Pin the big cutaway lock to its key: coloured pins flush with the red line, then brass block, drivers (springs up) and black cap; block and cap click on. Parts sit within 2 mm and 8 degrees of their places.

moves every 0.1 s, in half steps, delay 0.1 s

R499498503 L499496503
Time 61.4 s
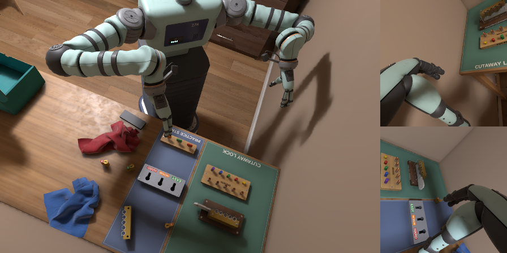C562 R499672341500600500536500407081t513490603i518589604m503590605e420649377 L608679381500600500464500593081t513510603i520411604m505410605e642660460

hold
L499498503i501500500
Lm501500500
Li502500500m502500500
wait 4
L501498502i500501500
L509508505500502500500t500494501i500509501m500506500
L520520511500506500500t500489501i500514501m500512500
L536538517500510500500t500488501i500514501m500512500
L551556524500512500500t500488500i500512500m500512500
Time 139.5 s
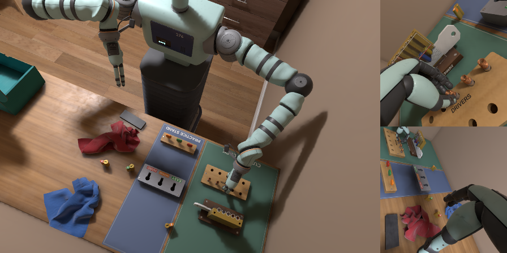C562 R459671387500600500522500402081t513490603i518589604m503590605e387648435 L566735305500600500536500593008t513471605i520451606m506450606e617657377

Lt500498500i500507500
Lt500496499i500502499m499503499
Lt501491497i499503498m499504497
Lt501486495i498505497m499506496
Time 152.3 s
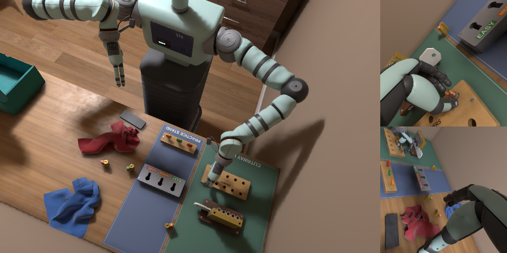C562 R459671387500600500522500402081t513490603i518589604m503590605e387648435 L549735311500600500536500593021t513477604i520444605m505444605e612658372

hold
hold
L500498500
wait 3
Lt500495500i500504500m500505500
hold
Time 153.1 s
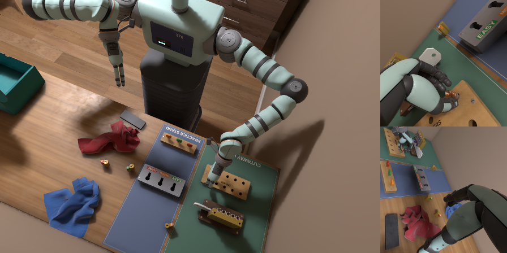C562 R459671387500600500522500402081t513490603i518589604m503590605e387648435 L549735311500600500536500593021t513477604i520444605m505444605e612658372

Lt500495500i500504500m500505500
Lt500495500i500504500m500505500
Lt500496500i500504500m500505500
Lt500496500i500505500m500505500
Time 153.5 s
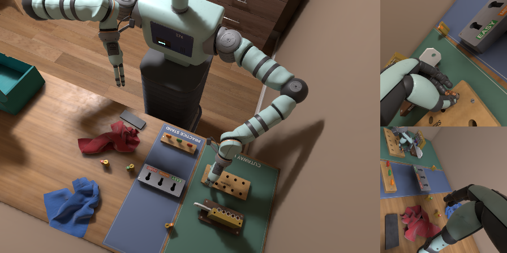C562 R459671387500600500522500402081t513490603i518589604m503590605e387648435 L549735311500600500536500593010t513472605i520449605m505450605e612658372

Lt499500500i500505500m500501500
Li500505500
Lt500498499i500502500m500502499
Lt501492498i499501499m500504498
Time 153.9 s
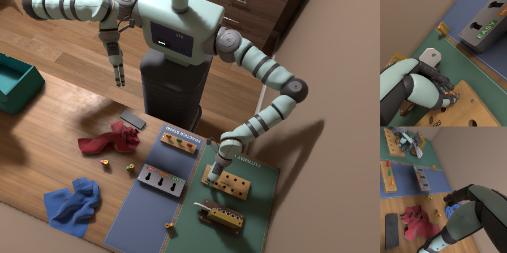C562 R459671387500600500522500402081t513490603i518589604m503590605e387648435 L549735311500600500536500593006t512472605i521454606m505452606e612658372

Lt501487496i499502498m500506497
Lt501489497m500505498
L499488503i499503499
L499476503i499504499m499506498
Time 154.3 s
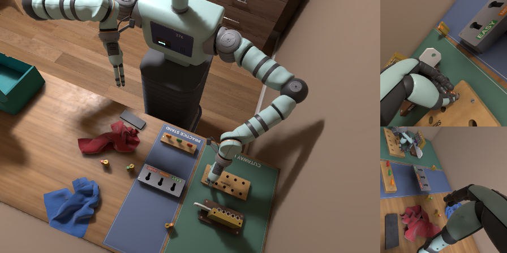C562 R459671387500600500522500402081t513490603i518589604m503590605e387648435 L549735311500600500536500593004t513469604i520453605m506452605e612658372

L501454502
L500428500
L501412493m500506497
L502408480t501490497
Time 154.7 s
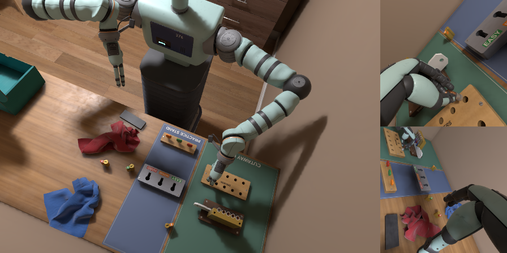C562 R459671386500600500522500402081t513490603i518589604m503590605e387648435 L549726311500600500536500593004t513469604i520453605m505452606e613654374

L503416462
L506428441
L508446427t500489496i499505498m500506497
L508464416t500488496m500507497
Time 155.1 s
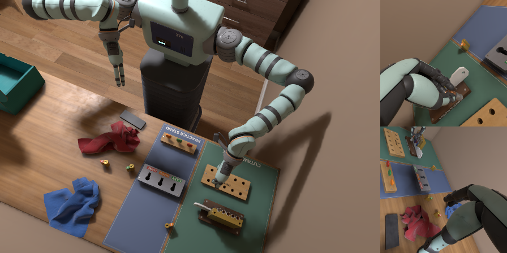C562 R459671387500600500522500402081t513490603i518589604m503590605e387648435 L550707300500600500536500593004t514469605i520453605m505452606e610650372

L509482414
L509494418i498505498
L507506439e455516467
L504516468
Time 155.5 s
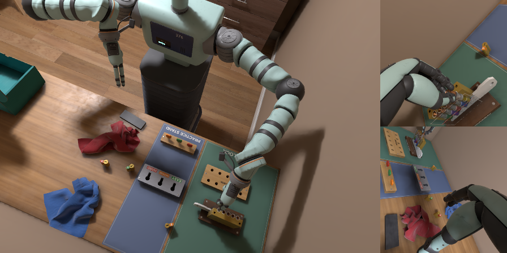C562 R459671386500600500522500402081t513490603i518589604m503590605e387648435 L552704283500600501537499593003t513469605i520454605m506452606e602653365

L502516490
hold
hold
hold
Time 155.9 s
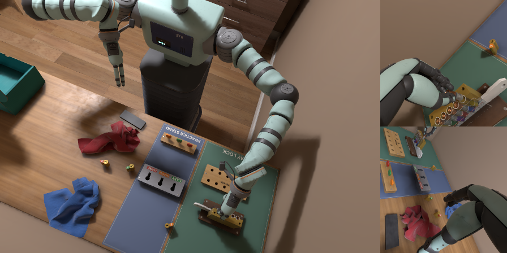C562 R459671387500600500522500402081t513490603i518589604m503590605e387648435 L553707278500600500536500593004t513469605i520454605m506452606e599654363

hold
L501500502
L503504501
L502508504
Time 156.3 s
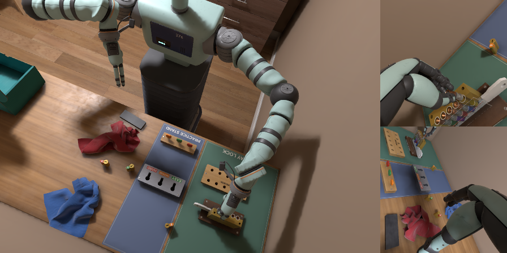C562 R459671386500600500522500402081t513490603i518589604m503590605e387648435 L553708278500600500536500593004t513469605i520454605m506452606e599655363

L500510504
L499516503
L497520503
L495520504
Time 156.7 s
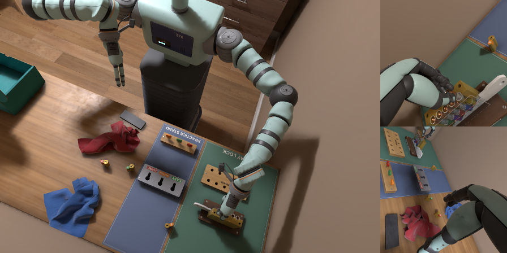C562 R459671387500600500522500402081t513490603i518589604m503590605e387648435 L553711278500600500536500593004t513469605i520454605m506452606e599656363

L497518503
L498510505
hold
hold
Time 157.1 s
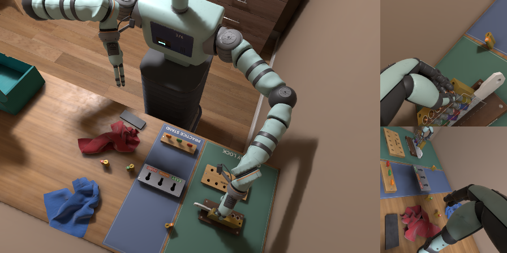C562 R459671386500600500522500402081t513490603i518589604m503590605e387648435 L553715278500600500536500593004t513469605i520454605m506452606e599658362

L499494503
R497498503 Lt500491497i500503499m499506497
R485498506500506500500 L499494503t500497499i500501500m500502499
R469498509500512500500 L499494503t500501500i500499500m500499500
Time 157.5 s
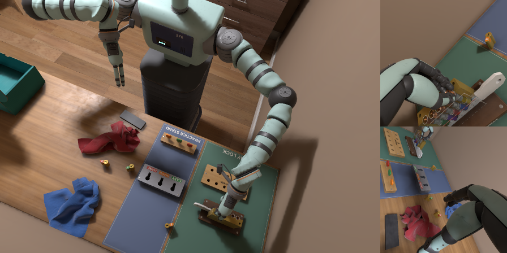C562 R458671387500600500521500402081t513490603i518589604m503590605e387648435 L553715278500600500536500593004t513469605i520454605m506452606e599658362

R444496511500520500500 L499492503t500501500i499499500m500498500
R421496514500528500500 L499490503t500502500i499498500m500498500
R410498519500534500500 L498478505t500502500i500497500m500498500
R406500520500536500500 L493468509t500505500i500494500m500494500
